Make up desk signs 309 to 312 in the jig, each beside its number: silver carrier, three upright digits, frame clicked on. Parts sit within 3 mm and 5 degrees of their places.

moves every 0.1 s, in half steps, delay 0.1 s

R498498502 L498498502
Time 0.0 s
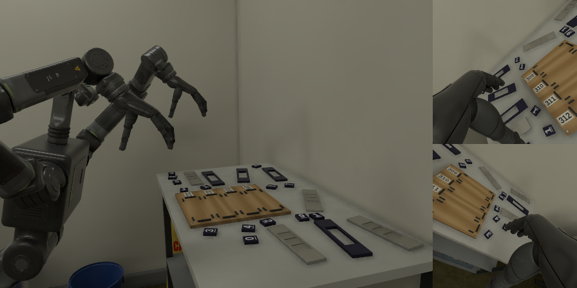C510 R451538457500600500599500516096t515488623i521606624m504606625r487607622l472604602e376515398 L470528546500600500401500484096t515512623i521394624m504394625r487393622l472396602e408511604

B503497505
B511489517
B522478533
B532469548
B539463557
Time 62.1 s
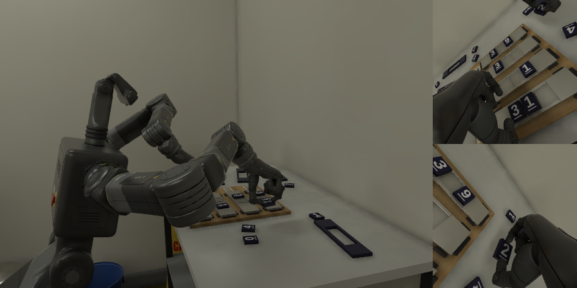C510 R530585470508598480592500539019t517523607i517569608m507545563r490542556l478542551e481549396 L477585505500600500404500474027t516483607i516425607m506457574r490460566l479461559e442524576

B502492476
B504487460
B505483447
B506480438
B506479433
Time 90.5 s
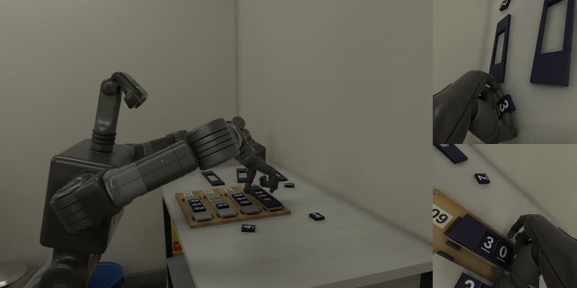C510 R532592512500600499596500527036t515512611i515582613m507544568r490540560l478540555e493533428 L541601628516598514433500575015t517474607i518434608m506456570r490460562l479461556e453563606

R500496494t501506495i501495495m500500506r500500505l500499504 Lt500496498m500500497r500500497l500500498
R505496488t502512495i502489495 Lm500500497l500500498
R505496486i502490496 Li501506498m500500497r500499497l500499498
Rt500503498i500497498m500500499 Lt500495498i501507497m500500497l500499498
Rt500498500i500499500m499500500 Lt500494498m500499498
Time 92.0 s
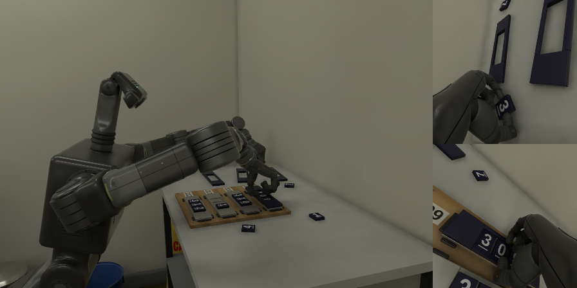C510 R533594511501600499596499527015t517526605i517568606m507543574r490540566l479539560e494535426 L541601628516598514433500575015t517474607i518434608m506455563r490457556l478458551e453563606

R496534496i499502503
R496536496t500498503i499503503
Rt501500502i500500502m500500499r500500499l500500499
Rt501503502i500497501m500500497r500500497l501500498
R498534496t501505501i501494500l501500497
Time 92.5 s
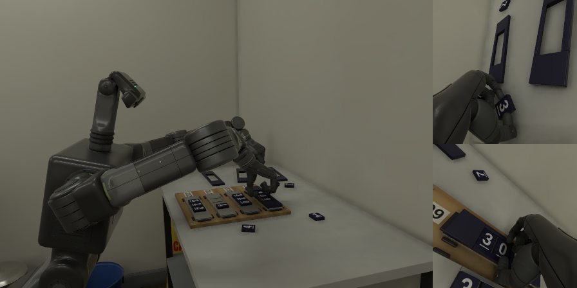C510 R532595511502600499596498526015t517526604i517569605m507544574r490540566l479539559e494534427 L541601628516598514433500575015t517474607i517434608m506455563r490457556l478458551e454563605

Rt501505501m500500497r500500497 Lt500495498
R498530496m500500497l501500498 L500496498t500494498i501507497
R496518496t501501502i500498501m500500499l501500500 L500482498t500493497i501509496
R496502496t500494504i499504503m500500503r500500502l500500501 L500464496
R496490496t499491503i499509503m500500505r500501503l500500502 L497442488500494500500t500496498i501506498
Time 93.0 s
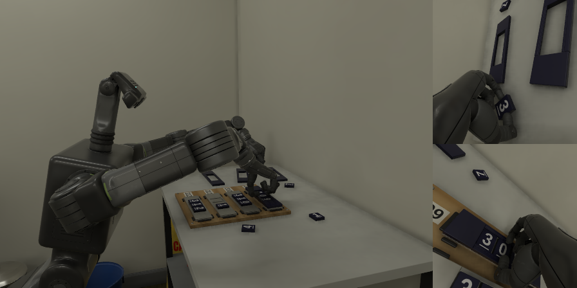C510 R533595511501600499596499526012t517528603i518567604m507544570r490540563l480539556e494534427 L541599628515598514433500575015t517474607i517434608m506455563r490457556l478458551e453563606

R496482496t498489503i498510503r500500502 L490434475500486500500e465476518
R496480496500498500500t498490502i498509502r500500502l500500502 L479446459502474500500e438484534
R498482496500496500500t500496501i499503501 L473468444500466500500
R502488494500494500500t501500500 L474486436500460500500
R511486489498486498500i500499499 L473492424500454500500t499495498i501507497
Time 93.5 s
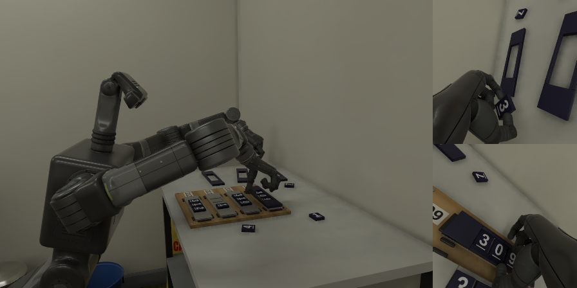C510 R533592510500600498596500528029t515516607i516578608m507544574r490540566l479539559e493533426 L537588619512598517420500560015t517474607i517434608m506455563r490457556l478458551e443559611

R517484481498476498500 L468496408500444500500t500494497i502508496
R524482473496466498500i500499500 L460498393498436500500t500492497i502510496
R532486468496456498500e505518458 L457498387498430500500t501491496i502511495
R538490462496448498500e505524454 L457498385498428500500t501490496i502512495
R545494457494440496500 L455498379498422500500e543478483
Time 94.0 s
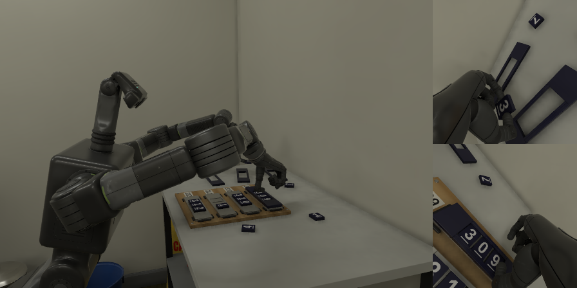C510 R539588505503600495585500553027t516518607i516576608m507544574r490540566l479539559e494535418 L528588596502598521401499512015t517474607i518434608m506455563r490457556l478458551e431559616

R549498453494434494500 L454498371500416500500e574470469
R551498451494430494500 L450496367500412500500e601460448
R551500449496428494500 L448498367500412500500e615446427
R551498449497428492500 L448498367500412502500e616424405
R549498449499428490500 L446498364500410502500e607408382
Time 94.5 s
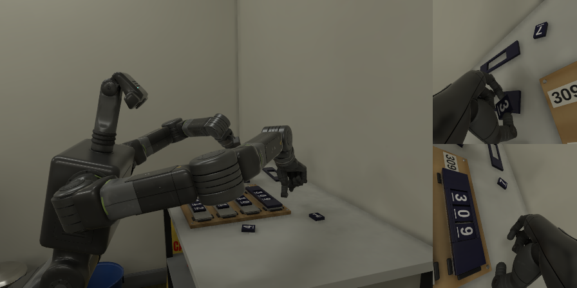C510 R552588493510599495541500591027t516518607i516576608m507544574r490540566l479539559e495546408 L515588564489598517418501443015t517474607i518434608m506455563r490457556l478458551e449550607

R549502449499428490500 L446496366500412504500e590398367
R549504451499428490500 L446496366500410502500e571400358
R545514455499434490500 L444496366500410502500e553408349
R538526462500446492500 L444500368500412504500e534418346
R528528474500462494500 L448502377498416504500e513426355
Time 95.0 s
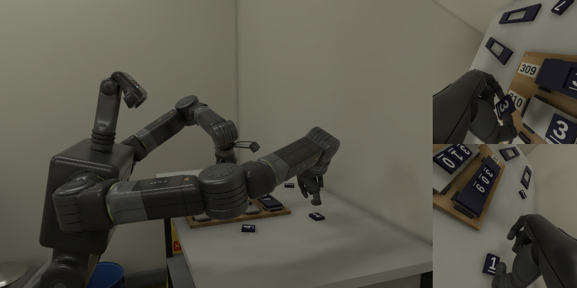C510 R565590481519598503483500599027t516518607i516576608m507544574r490540566l479539559e498555415 L502588531481598505480501402015t517474607i518434608m506455563r490457556l478458551e470527574

R513524485500478496500 L455506391498426502500e502444374
R502516492498490498500 L465510418498444502500e503474412
L479508449496466502500
L490506475496484502500
Lt500491496i501510495
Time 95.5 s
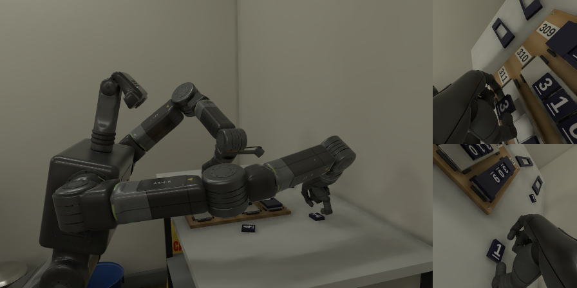C510 R568595478520598506469500595027t516518607i516576608m507544574r490540566l479539559e500558424 L493590510480598495528501404015t517474607i518434608m506455563r490457556l478458551e471515548

R496498502 Lt500495498i500507497
Lt500496498i500506497
hold
hold
hold
R496498502 L500500504
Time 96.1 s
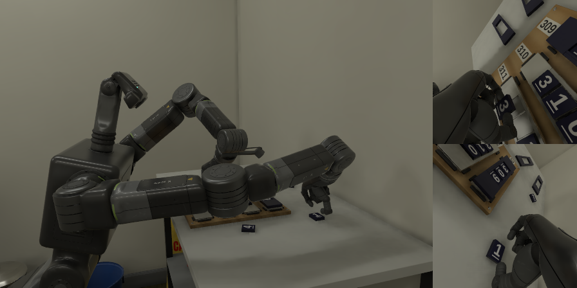C510 R568595478520598506469500595027t516518607i516576608m507544574r490540566l479539559e500558424 L493591509480598494529500404015t518474607i517434608m506455563r490457556l478458551e471515548

hold
R496498504
R496498502
hold
hold
R496514500 L498512502500502498500
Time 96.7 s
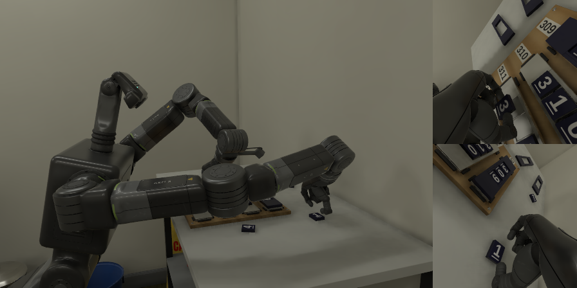C510 R568595479520598506469500595027t516518607i516576608m507544574r490540566l479539559e500558424 L494591510479598494529500404015t518474607i517434608m506455563r490457556l478458551e471515548

R494530500502498500500 L498524502500504498500
R496534500 L498526502
R498524498 L498518500500502500500
R496510500 L498510500
hold
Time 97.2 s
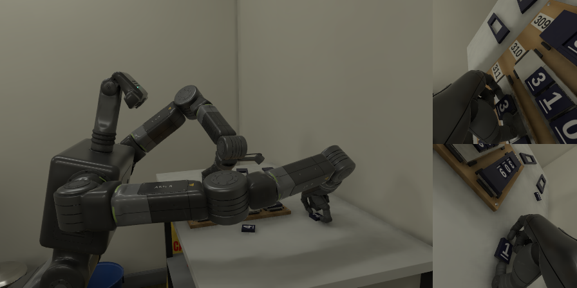C510 R568601479519598507469499595027t516518607i516576608m507544574r490540566l479539559e500561423 L494596510480598495527500404015t518474607i517434608m506455563r490457556l478458551e473517548

hold
hold
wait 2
R498498500t501505500i501495500 L498498500t499498499i500503499
R498496500 L498496500t500500501i500501500
Ri501495500 Lt500501500i500499500
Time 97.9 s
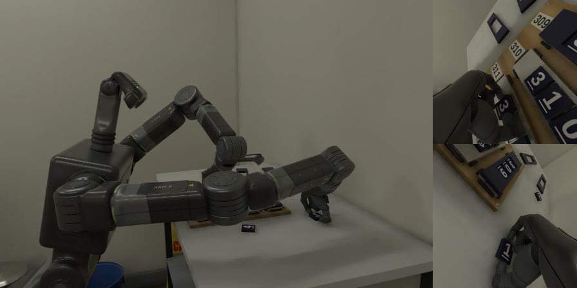C510 R568601479519598507469499595024t516520607i517574608m507544574r490540566l479539559e500562423 L494596510480598495527500404015t517474607i517433608m506455563r490457556l478458551e473518548

Ri500495500 L498494502t500502500i500498500
Rt500499500i499500500 L498488502t500503499i500498499
R496494500t500501499i501497499m500500499r500500499l500500499 L498478502500502500500t500503500i500497500
R496482500t500506498i501493497m500500497r500500497l500500498 L501468512500508500500t498507500i499492500m500501504r500501504l500501503
R494464500500502498500t501510497i502490496l501500497 L506464528500518498500t497512506i498487506m500501506
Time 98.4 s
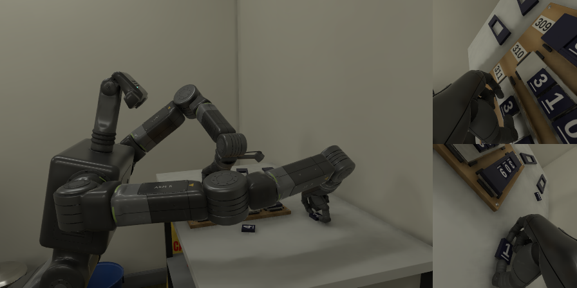C510 R568600479519598507468499595020t517522606i517570607m507544574r490540566l479539559e500561423 L494593510480598495525500403021t517478607i517430608m506455563r490457556l478458551e472517548

R482446505500510498500m500500497r500500497 L518470561500540494500t498510506i498489506m500500506r500502507l501502506
R467438510498520500500t501511497i502489496m500500497r500500497l501501497 L529480590500560492500m500500506l500501503e467486572
R451452517500530500500m500500497r500500497 L528490594500562494500m500500505r500499503l500500503
R439474522500538500500m500500497r500500497l500500498e483484419 L525496584500556494500m500501504r500500502l500500502
R431488522500542500500m500500497r500500497l500500498e481480425 L523500576500550494500m500500502r500500502
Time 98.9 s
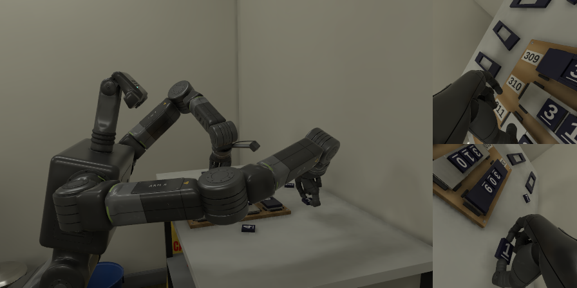C510 R561589481521598503484500599019t517523607i517569607m507544569r490540561l479540555e498557413 L500588528484599502486500401038t515490613i515417614m506456572r490459564l478460557e466513562

R424490523500546500500e478464439 L525498578498552494500m500500501l501500501
R412494529502554500500m500500497r500501498l500501498e475450450 L527498588498558494500r500501501l501500501
R402496534502560502500e472436464 L528498594497562492500
R396498536502564502500e477434487 L528498598497564492500
R398498534502564502500m500501498r499501499l500501499e483434511 L530498598494564494500l500500501
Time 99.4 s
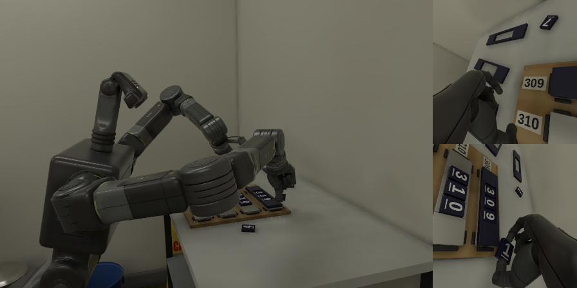C510 R540588487521598493529500596019t517523607i517569607m507544564r491541558l479540552e492546397 L507588549491599506440500420038t515490613i515417614m506456574r490460566l479461559e453517585

R400500534502564502500e492446532 L532498598494564494500
R396502534500568502500e507468555 L534502602494568496500e412600599
R387500537500574500500r500501499e511468583 L535504610492572496500
R385502539502578500500 L537510614492574496500e422604563
R386506537502576500500 L535516610492572496500e439588542
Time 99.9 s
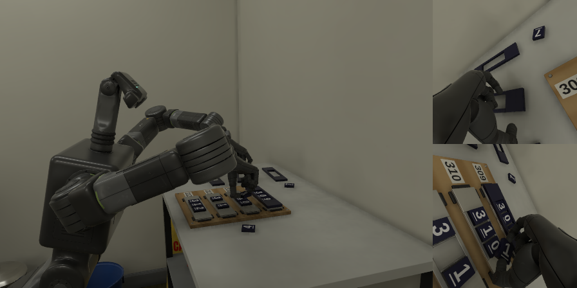C510 R514589496514598484578500563019t517523607i517569607m507545563r490542556l478541551e491534406 L516589575497600503405499467038t515490613i515417614m506456574r490460566l479461560e431538611

R404510526500564500500 L529522588494558498500
R437508516498542500500 L519518555496536498500
R470504506500522502500 L511510523498518498500
R488502499
R496500498500502502500
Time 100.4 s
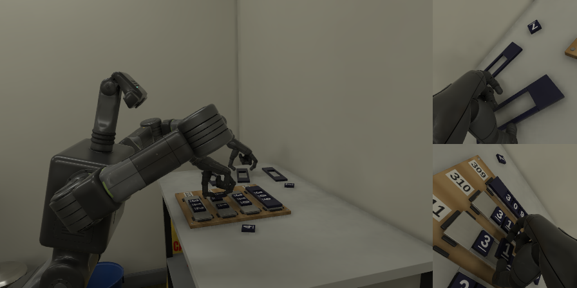C510 R497591501507598480596499528019t517523607i517569607m507545563r490542556l478541551e490526428 L522593592499600500400499503038t515490613i515417614m506456574r490460566l479461560e423551617

hold
L498498500
R498500498 L498502500
R498512498 L496516498
R498524496 L496528496500500498500
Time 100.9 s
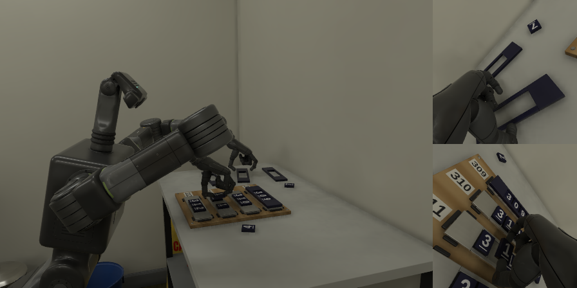C510 R497591501506598480596500528019t517523607i517569607m507545563r490542556l478541551e490526429 L522594592500600500400500503038t515490613i515417614m506456574r490460566l479461560e423551617

R498526498 L496530498
R500518498 L498522498
R498510498 L498510498
hold
hold
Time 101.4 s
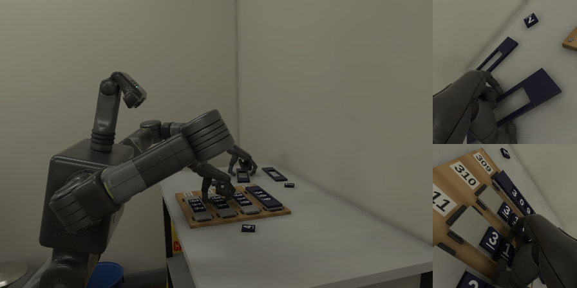C510 R497596501506598480596500528019t517523607i517569607m507545563r490542556l478541551e491529430 L522599591500600500400501503038t515489613i515417614m506456574r490460566l479461560e423553617

Lt501500501
hold
R500498498
R502496496
R502496496500498502500
R502498498
R500500498 Lt501499501
hold
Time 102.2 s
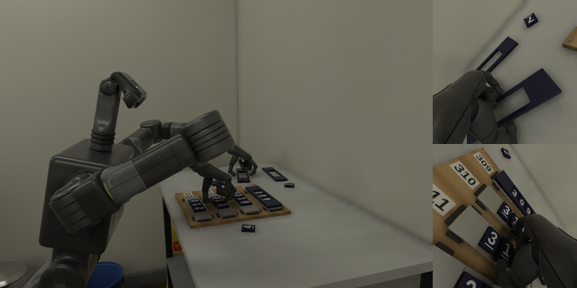C510 R497596501505598480596501529019t517523607i517569607m507545563r490542556l478541551e491529429 L522599591500600500400500503038t515490613i515417614m506456574r490460566l479461560e423553617

R498500498
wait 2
R498498498t500506498i501494498 L498506498t502494494i501505494
Rt500501500i500499500 L498508498t501494494
R498496498t500499500i500501500 Li501505496
Rt500498500i500502500 Lt500500499i500499500
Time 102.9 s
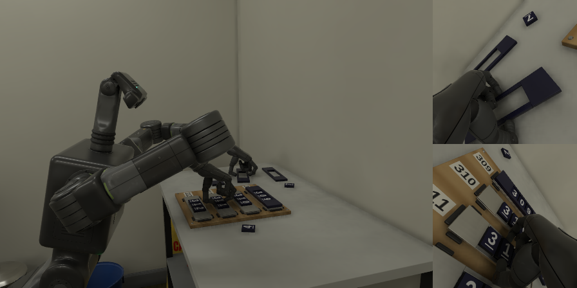C510 R497596501506598480596501529020t517523607i517570607m507545563r490542556l478541551e491529429 L522601591500600500400500503031t516484608i516422608m506456574r490460566l479461560e423553617

R498488498t500497500i500502500 L498496498t500497500i500504500m500500499r500500499l500500499
R498478496t500497500i500502500 Lt500492499i501508498m500500497r500500497l500500497
R500464492502500500500t499496500i499504500m500499504r500500503l500500502 Lt501488498i502512497l501500497
R505458484t499498500m500499506r500499504l500499503 L498494498m500500497r500500497
R514458467504500500500m500500506r500497504l501498506e489482455 L498480498t501488497i502511496m500500497r500500497l501499498
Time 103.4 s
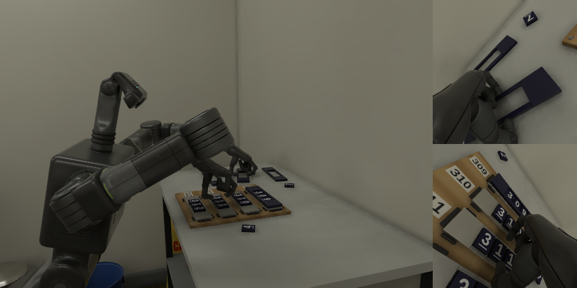C510 R497591500505598480596501529026t517518607i517574608m507544565r490542558l478541552e491528427 L522601592500600499400500503028t516483608i516423608m506456571r490460563l479461557e423553617

R521462449506500500500m500500506r500499505 L498464496m500500497l500500498
R528466432510500503500m500500505r500500504l500500503 L497446486m500500497r500500497l500500498
R533468420510500503500m500500504r500501503l500500502 L496440468502498500500m500500497l500500498
R537468414510500503500r500500502l500500502 L494450434502494500500m500500497r500499497l500499498
R537468414510500503500r500500502 L492470399500490500500e531460484
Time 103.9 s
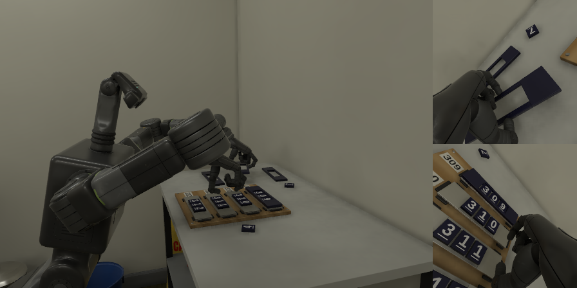C510 R504582486504599487596500529027t516517607i516575608m507544573r490541564l479540558e488527408 L521591588501600500400501502028t516482607i516423608m506456566r490460559l479460554e423551617

R535468414510500505500 L488486373500486500500m500499497l500499498
R535468416510500505500e462520409 L486492363500486500500r499499499
R537466416510502503500 L487496357500486500500
R535468418510502503500 L487498355500484500500
R530474430508500502500 L487500355498484502500r500499499l500499499e589436429
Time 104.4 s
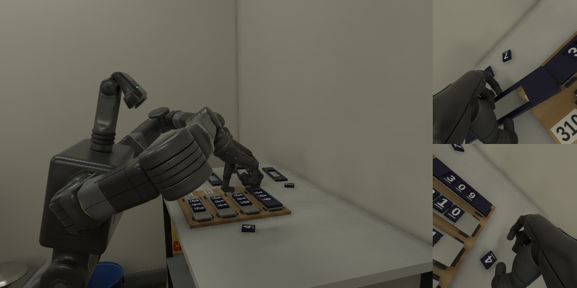C510 R514574465501600495596500529027t516517607i516575608m507544574r490541566l479539559e479532383 L519588555501600501400501490028t516482607i516423608m506455563r490459557l478459552e435539610

R524478441506500500500 L487498355498486502500e592434411
R514484463504500500500 L487498359498486500500e588440399
R505490480 L487502361500486500500e587450389
L488506373498486500500e577462389
R500496500 L491510389498488500500e564476398
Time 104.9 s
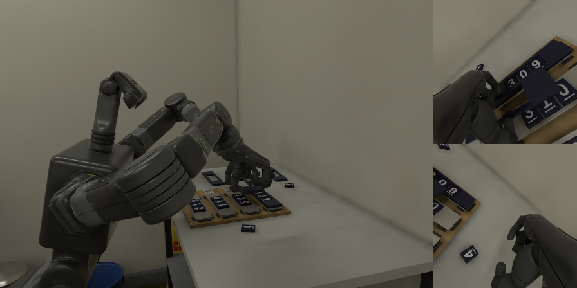C510 R518571454500600500596500529027t516517607i516575608m507544574r490541566l479539559e473537372 L516589519500600501402500478028t516482607i516423608m506455563r490458556l478458551e457524588

L492512427498492500500e540488428
L494508460e523496457
L497502488500498500500e509500485
hold
hold
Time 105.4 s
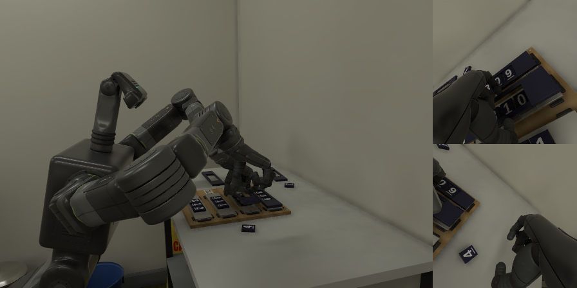C510 R518571454500600499596500529027t516517607i516575608m507544574r490541566l479539559e473537372 L515591505500600500404500473028t516482607i516423608m506455563r490458556l478458551e467520572

L498498502
hold
L498502502
L498510504502498500500
L498516504504498500500
L496516502
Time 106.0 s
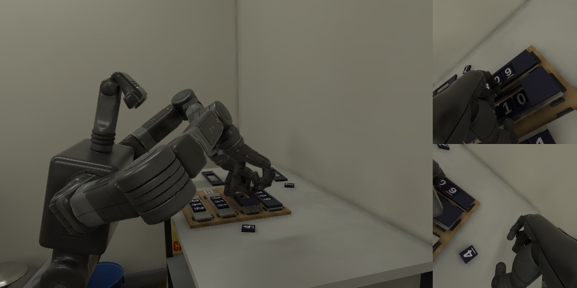C510 R518571454500600499596500529027t516517607i516575608m507544574r490541566l479539559e473537373 L515593506500600501404500472028t516482607i516423608m506455563r490458556l478458551e467521571

L498512500
L498506502
L498502502
hold
hold
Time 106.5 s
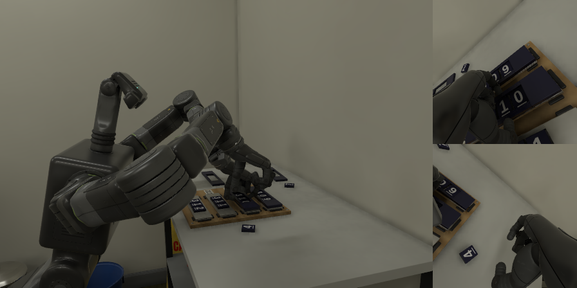C510 R518571454500600499596500529027t516517607i516575608m507544574r490541566l479539559e473537373 L515595506500600502404500472028t516482607i516423608m506455563r490458556l478458551e468522570

Lt502489498r500499500
hold
Lt501492498i501509497
Lt500497499i500503499
L498496500t499500500i500499500r500501500
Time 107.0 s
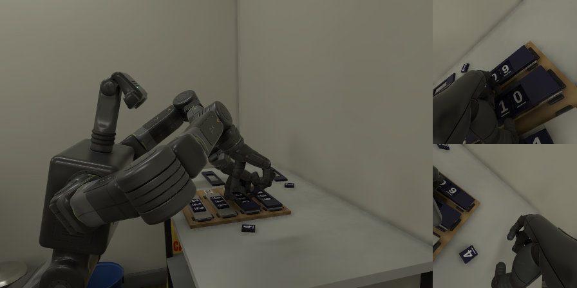C510 R518571454500600499596500529027t516517607i516575608m507544574r490541566l479539559e473537373 L515595506500600502404500472029t517483607i516423608m506455563r490457556l478458551e469522570

L498492500t499501500i500499500
L498488502t499502501i500499501
L498484502t499503502i500498503
L498482502t499504504i500497505
L498486500i499498503m500501502r500500502l500501501
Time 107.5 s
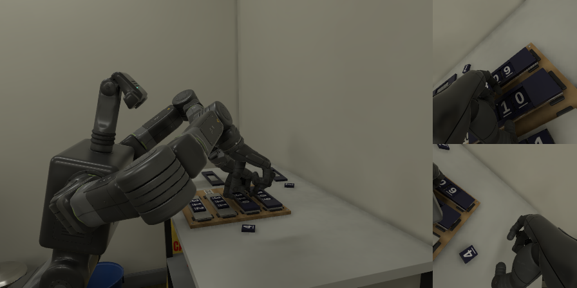C510 R518571454500600499596500529027t516517607i516575608m507544574r490541566l479539559e473537373 L514593506500600502404500472034t516486609i516419610m506455563r490458556l478458551e468521571

Lm500501506r500501504l500501503
Lm500502507l501503504
Lt500499499m500501507r500501506l501502505
Lm500500505l500500502
L498498506t501494495i501506495m500499504r500500505l500500505
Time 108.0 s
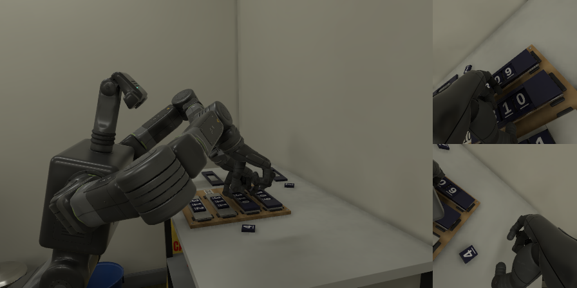C510 R518571454500600499596500529027t516517607i516575608m507544574r490541566l479539559e473537373 L515592506500600502404500472035t515488611i515418612m506457571r490460562l479461556e468521571

L497496510t502489495i502511495r500500503
L499496512t501493498i500503499l501501503
Lt500497498i500504498m500500499r500500499l501500500
L498500502t500501499i501503499m499500500r499500500
R498498500 Lt501499500i501505499m500500501r500500501
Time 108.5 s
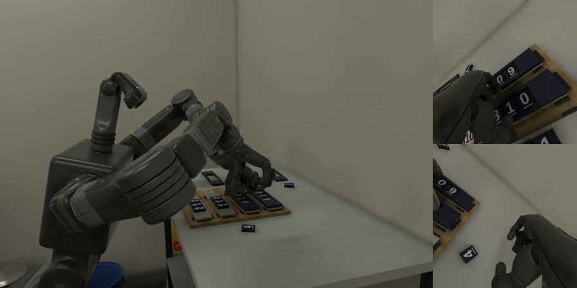C510 R518571454500600499596500529027t516517607i516575608m507544574r490541566l479539559e473537373 L515592507500600502404500472022t516479606i516427608m506457574r490460566l479461559e467521572

L498502500t500498500m500500501r500500501
Lt500497500
L498502502i500503499m500500499r500500499
L498502502t501494499i501507498m500500497r500500497l500500498
L498508502t500501500i500501500m500500499r500500499l500500501
